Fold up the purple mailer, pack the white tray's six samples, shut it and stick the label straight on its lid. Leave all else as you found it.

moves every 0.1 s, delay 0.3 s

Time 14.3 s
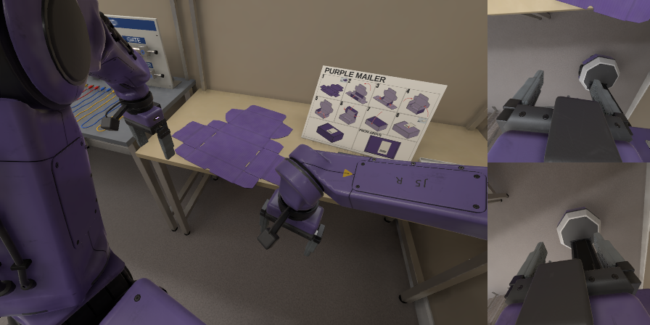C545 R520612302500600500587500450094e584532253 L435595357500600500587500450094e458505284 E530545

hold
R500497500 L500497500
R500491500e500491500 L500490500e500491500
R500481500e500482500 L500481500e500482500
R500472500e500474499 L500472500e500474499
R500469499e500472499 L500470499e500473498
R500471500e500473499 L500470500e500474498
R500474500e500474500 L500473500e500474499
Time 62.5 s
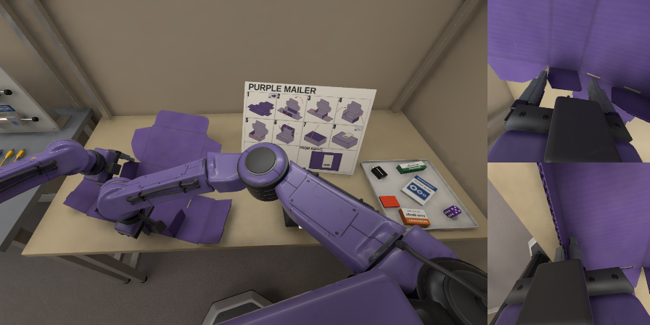C552 R421657306491600502524500597007e507579307 L395644351509593537477538410081e374561255 E484552

L490507468
L492511474
L494512482497500500473
L497511491
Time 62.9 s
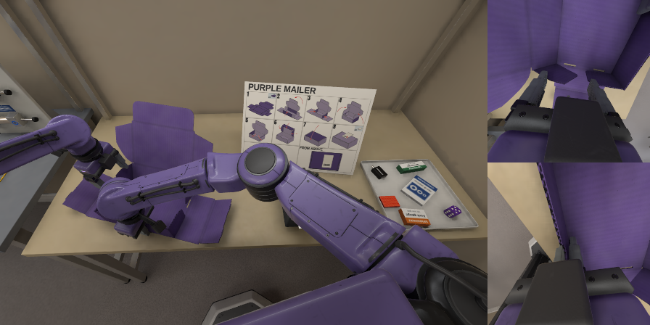C552 R421657306491600502524500597007e506579306 L393639341501600504476504403081e379555261 E484552

L499509497
hold
L499507499
hold
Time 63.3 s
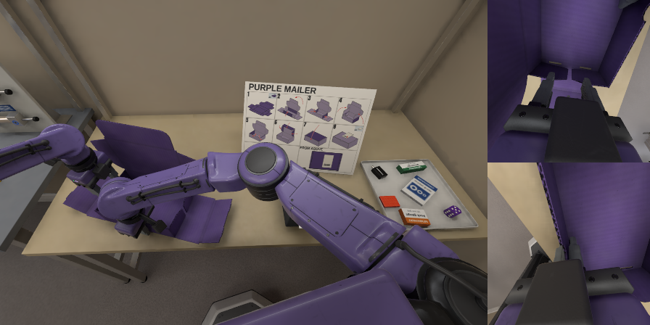C552 R422657306491600502524500597007e507579307 L391641334501600501475501403053e377555256 E484552

hold
R500503502500501500523
hold
hold
hold
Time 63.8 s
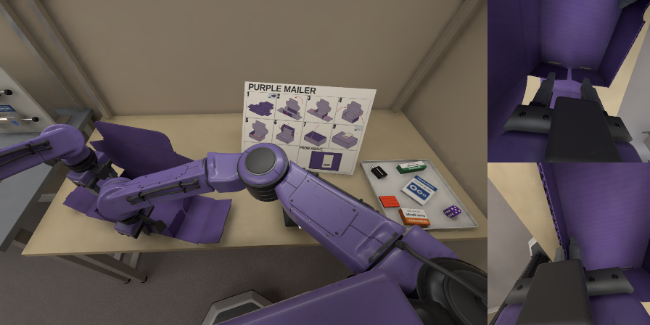C552 R421657306491600502524500597007e507579307 L391641334501600500475501403053e377555257 E484552

R500490505 L499507500500500500500
R501468508e506485507
R504447509500501500500e513473512
R511437509499504501500e519466516
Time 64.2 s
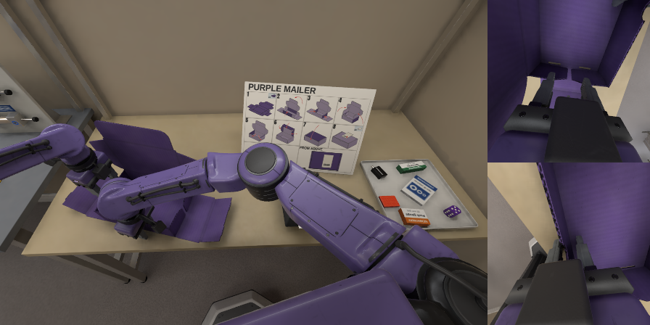C552 R421657306491600502524500597030e507579307 L391641333501600500475500403053e377555257 E484552

R525447507498511501500e532463521
R543464505497522502500e546464526
R559481502496532503496e559468528
R567489500495537504500e566470524 Le499504501
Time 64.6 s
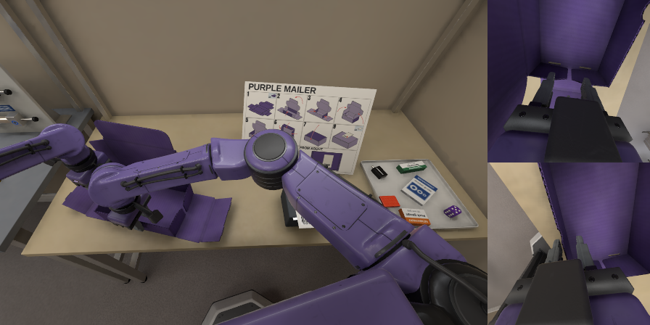C552 R423642309490600502526500597030e510571310 L391641333500600500475501403053e377555257 E484552

R569492500495538504494e568471518
R568492500494538504500e568473511
R567496500494539504497e567477505
R565501500493540504500e565482500
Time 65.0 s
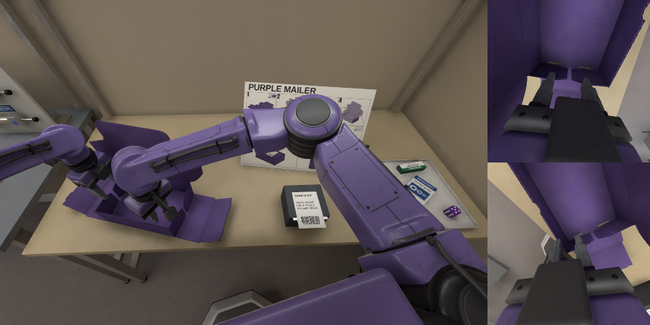C552 R441633310487599503555505583026e529560319 L391641333500600500475500403053e377555257 E484552

R560509500493541505500e562490497
R555515500492542505500e555495494
R550522499491542506495e552503493
R548526499491541506500e549507491
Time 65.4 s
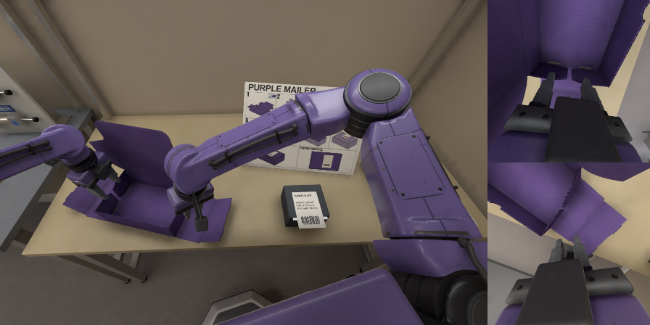C552 R464631310482598504586514549021e552551322 L391641333500600500475501403053e377555257 E484552

R539536500493535505500e538517495
R523549501495524503500e516526502
R509549501497512502500
R501533501
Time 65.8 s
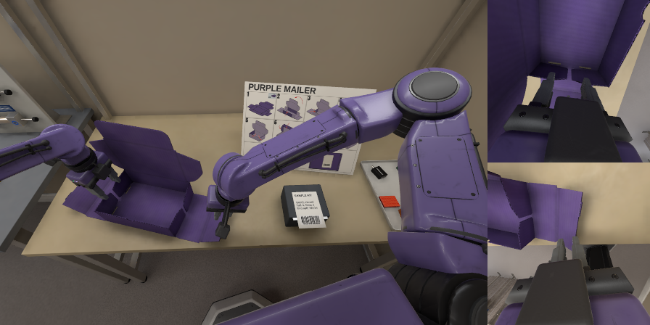C552 R483637310476597505597524500016e572551320 L391641333500600500475501403053e377555256 E484552

R499513501500501500497
hold
hold
hold
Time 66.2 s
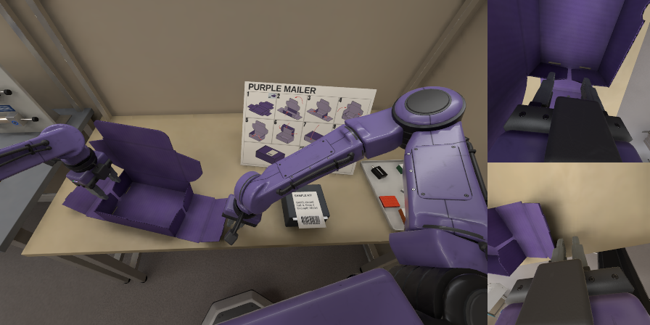C552 R489652310474596505594527478016e575559321 L391641333500600500475500403053e377555256 E484552

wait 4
R498501502
hold
hold
hold
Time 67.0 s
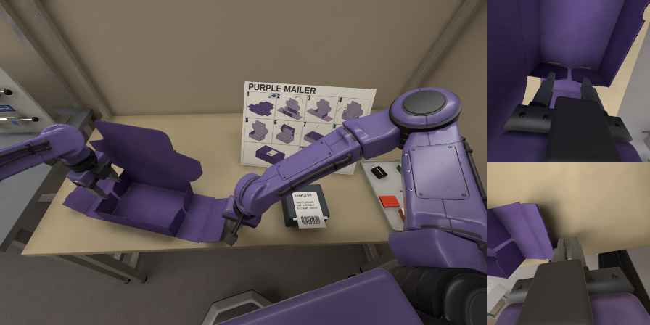C552 R489652310474596506594526478013e575559321 L391641333500600500475500403053e377555256 E484552

R492498505501499503500
R485496509502499507500
R482495510503499511500
R484496507503500513503
R487497505503500514500
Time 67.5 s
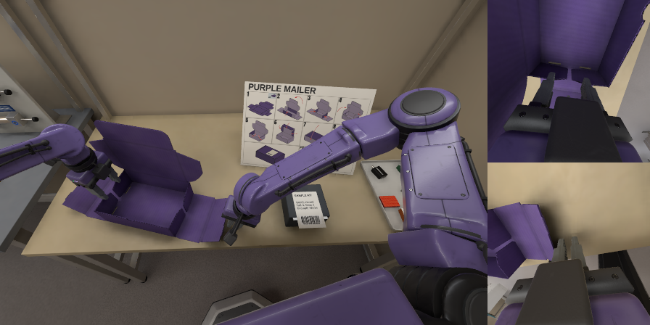C552 R488652310474596506594527478013e575559321 L391641333500600500475500403053e377555256 E484552

R487497504503500514500
R484492504503500516500
R480486505504500517510
R478480505503500515500
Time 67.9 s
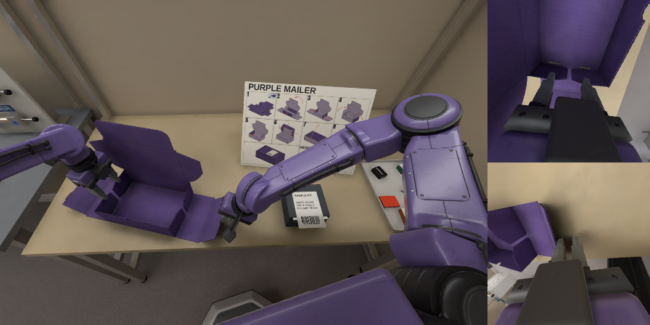C552 R482651313460591509589541480016e578562321 L391641333500600500475500403053e377555256 E484552

R476477506502500511514
R473476507501500507500
R468479508502500506516
R463484509502500506500 L500507499
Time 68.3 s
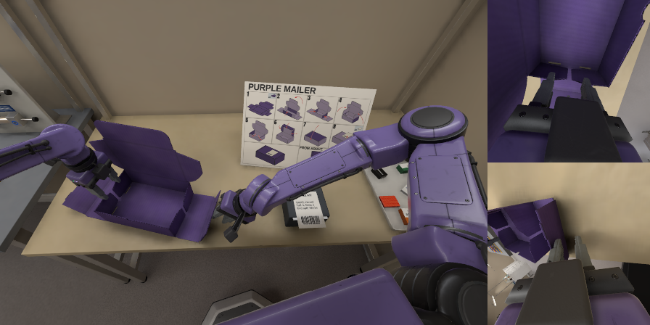C552 R477646314444582513580558482026e583567319 L391641333500600500475500403053e376555256 E484552

R459490510501500506515
R456497511
R454501511500500501504
R458503510500500498500e457501508
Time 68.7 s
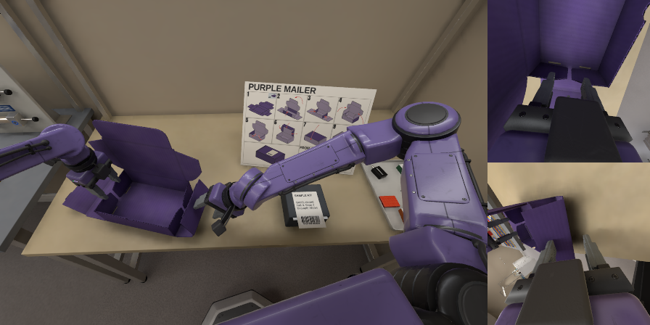C552 R467639316437577514575564484055e578566321 L391641333500600500475500403053e377555256 E484552

R463501509499500494495e458494505 Le499504501
R475503506498500490500e461488502
R484506504497500485494
R490507503496500483500
